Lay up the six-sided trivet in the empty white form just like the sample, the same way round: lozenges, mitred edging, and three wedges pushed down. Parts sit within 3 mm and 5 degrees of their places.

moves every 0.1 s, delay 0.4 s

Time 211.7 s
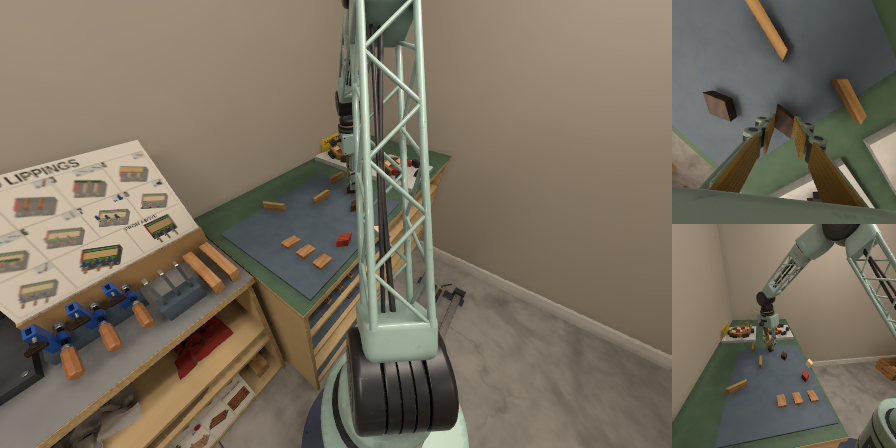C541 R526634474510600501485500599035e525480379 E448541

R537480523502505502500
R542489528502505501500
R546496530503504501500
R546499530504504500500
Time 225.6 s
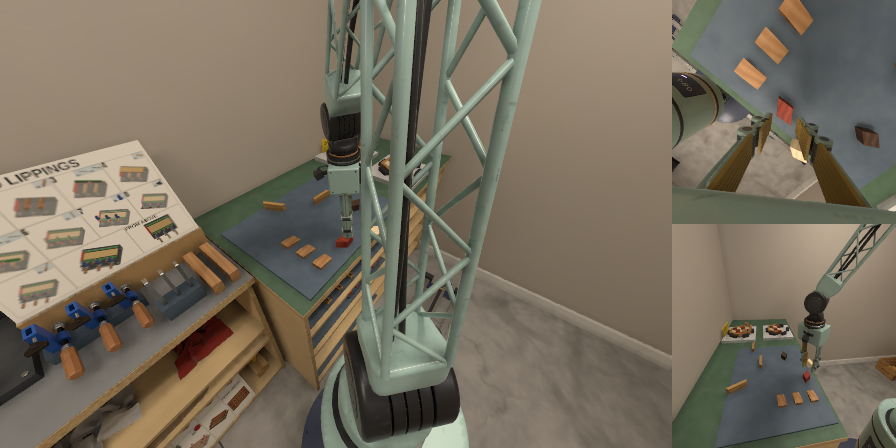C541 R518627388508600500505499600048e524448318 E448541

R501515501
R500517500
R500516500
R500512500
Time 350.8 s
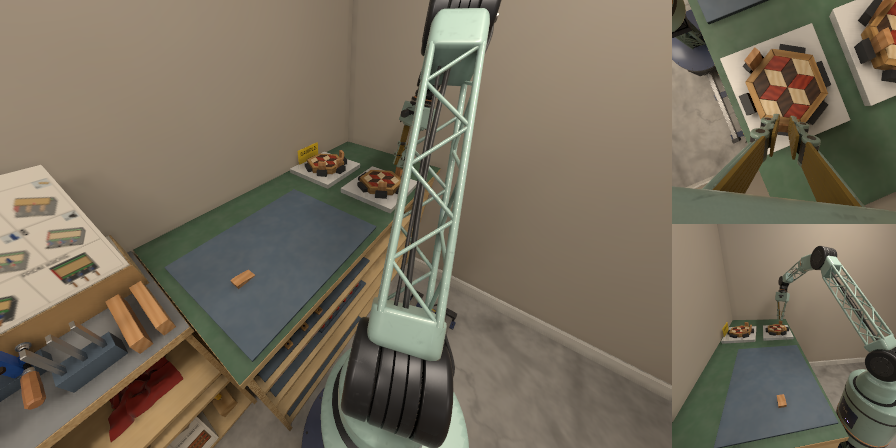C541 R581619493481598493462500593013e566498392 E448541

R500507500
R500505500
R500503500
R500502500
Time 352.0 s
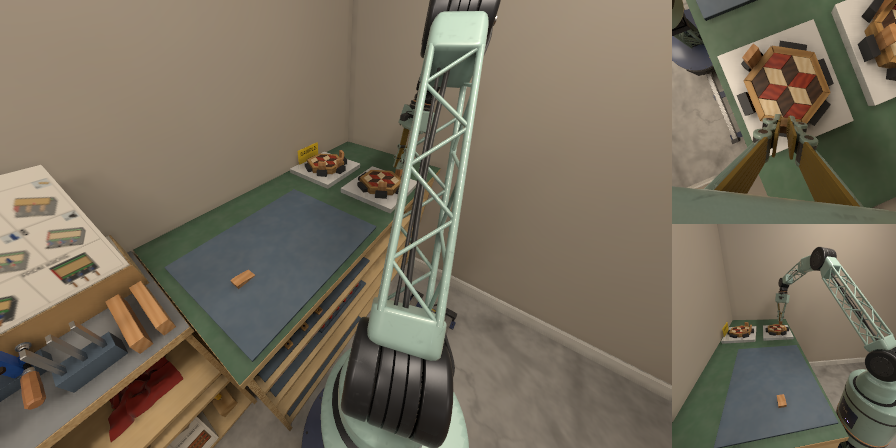C541 R581622493481598492462500593013e567499393 E448541

R471487477504498495500
R464494469505497494500
R459496466505496494500
R460497465504496494535
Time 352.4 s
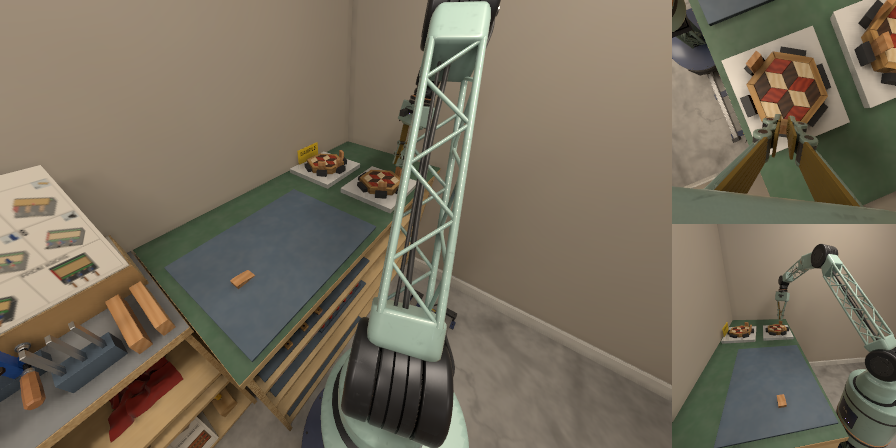C541 R578615490483598494461499592013e563493388 E448541

R459498464503496495500
R460499464503496496500
R461499464502496496500
R461499464502496496500
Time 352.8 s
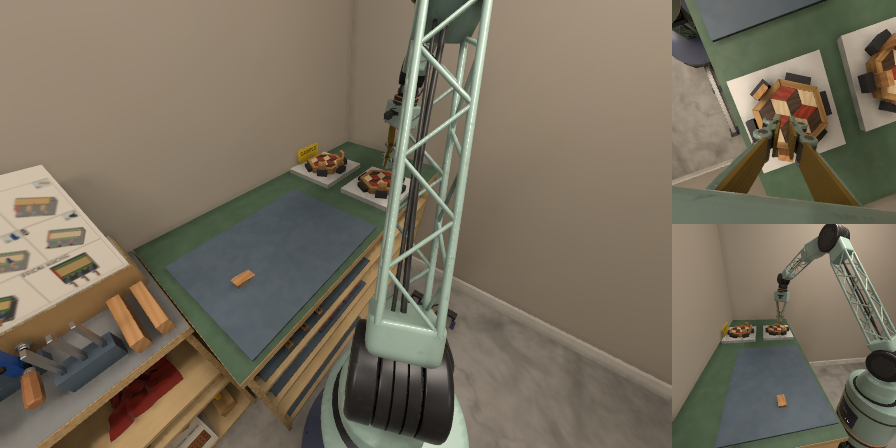C541 R559614474493600503456494589014e549475371 E448541

R461499464501497497500
R461499463500497498500
R461499463500496498500
R462499462500496498500
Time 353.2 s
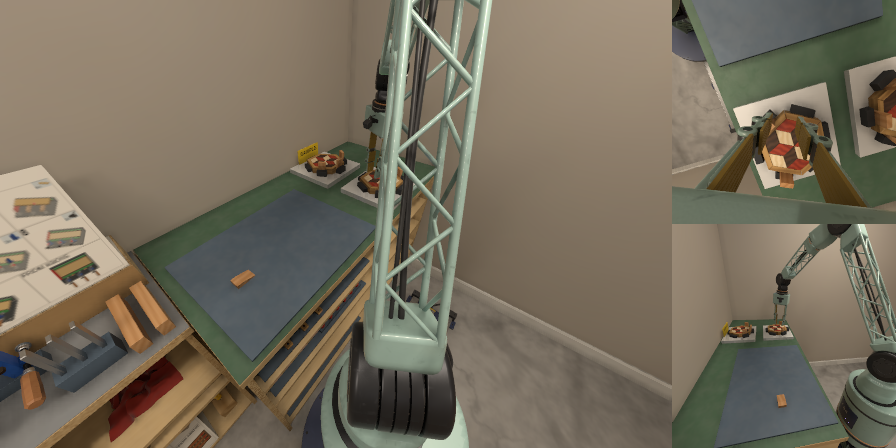C541 R543614460499600508451492587048e537463355 E448541

R462500462500496498500
R462500462500496498500
R462499462500497499500
R463500462500497499500
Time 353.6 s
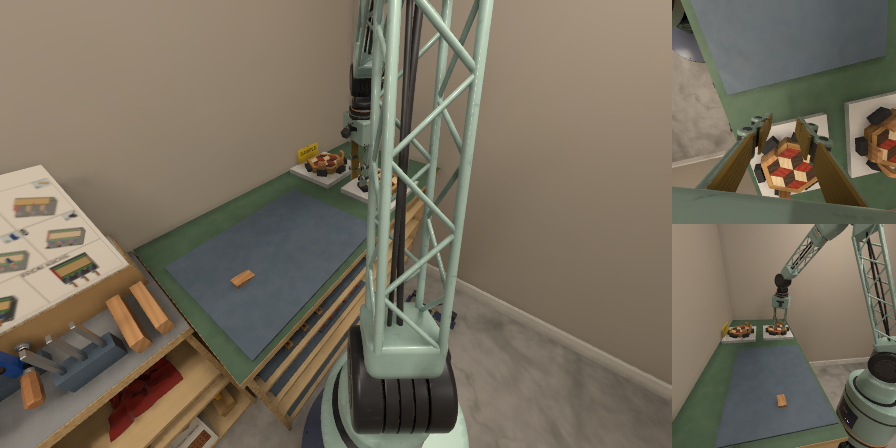C541 R526614443503599511446492584048e528456341 E448541

R463500462500496498500
R463500462500496498500
R463500462500496499500
R463500461500496499500
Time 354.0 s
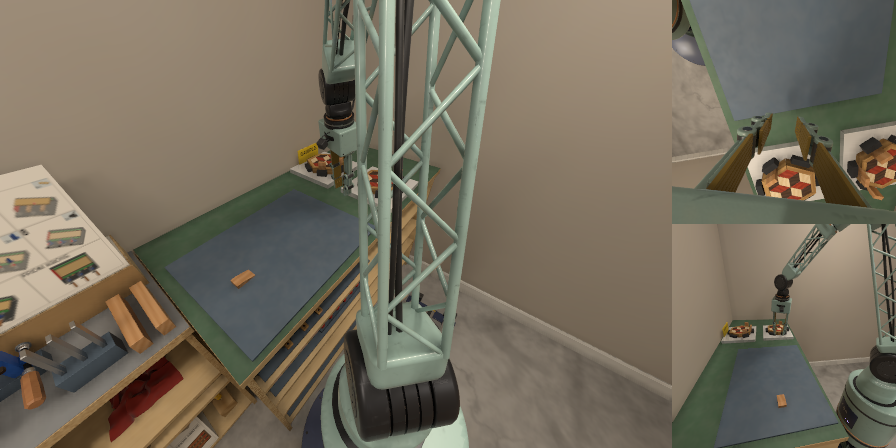C541 R510614426507599515441492580048e521451328 E448541

R464500462501497498500
R465500463501497498500
R466501465501496498500
R468500467501497498500
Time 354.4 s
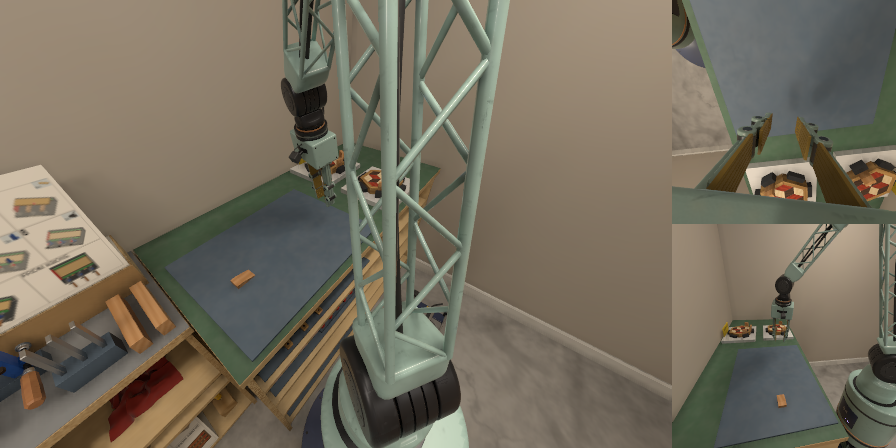C541 R493614408511598519436493576048e515448315 E448541

R469501469501497497500
R471501470501497497500
R471501470502498497500
R472500472502498497500
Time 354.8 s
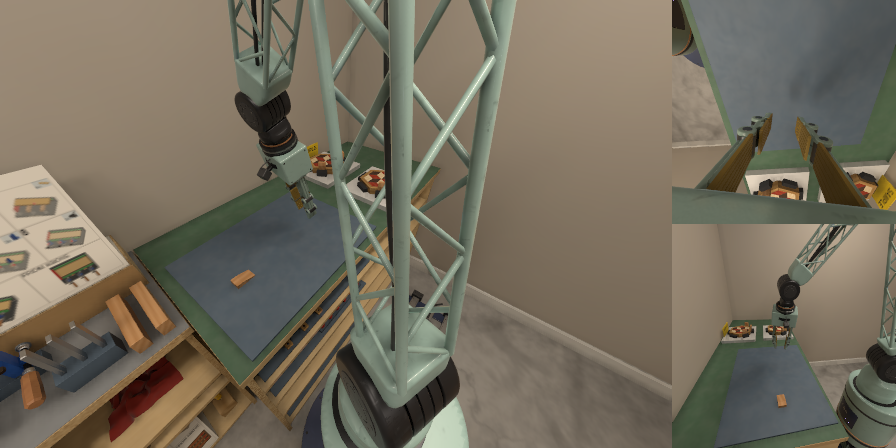C541 R477613391516595526431492572048e510446305 E448541

R473500473502497497500
R474501473502498496500
R473501473502498496500
R473502475503498495500
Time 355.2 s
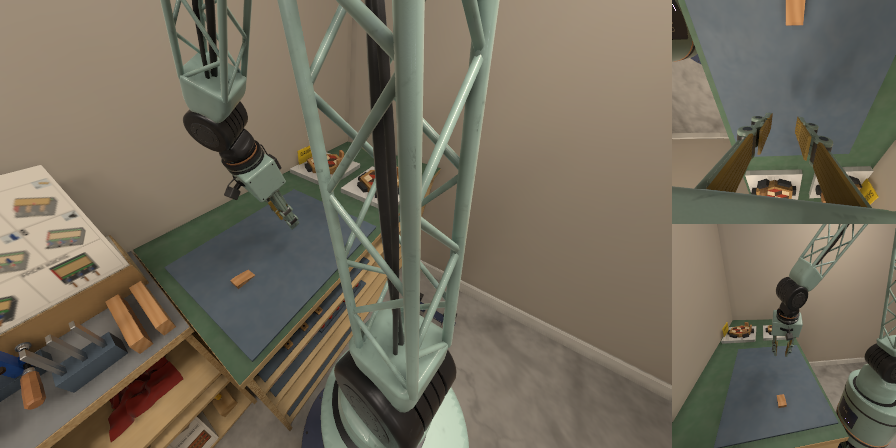C541 R466613379521593531428493569048e505446300 E448541

R475502474503498495500
R473504474503498494500
R474505474504498494500
R472510474505498493500
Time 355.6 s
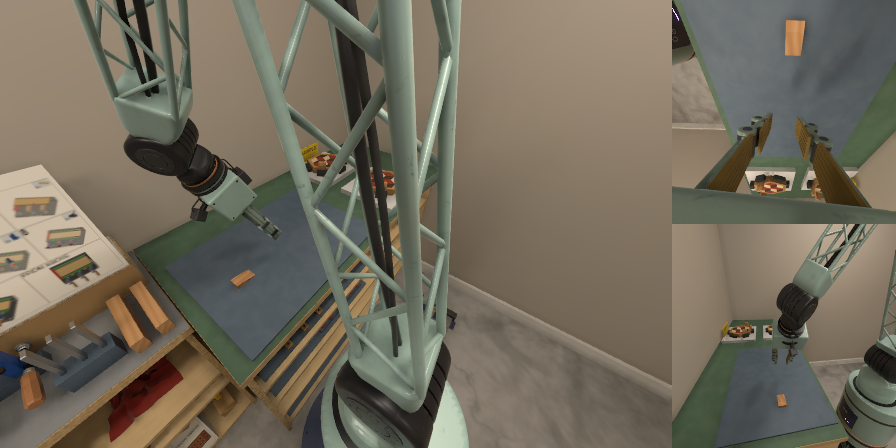C541 R455613367526588539425493566048e496447296 E448541

R472515473506499492500
R471521474506498491500
R478527480506498491500
R484532485506499492500
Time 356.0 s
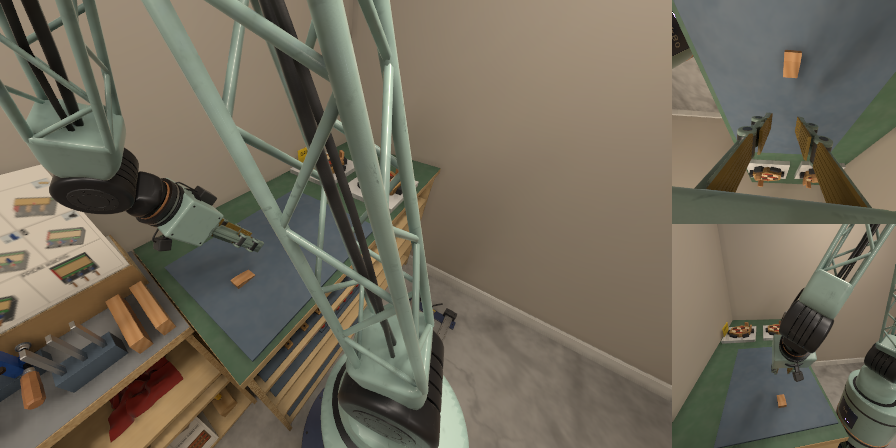C541 R443616355533582547422495563048e480451292 E448541

R490528492505499494500
R496520496503499496500
R500510500501499498500
hold
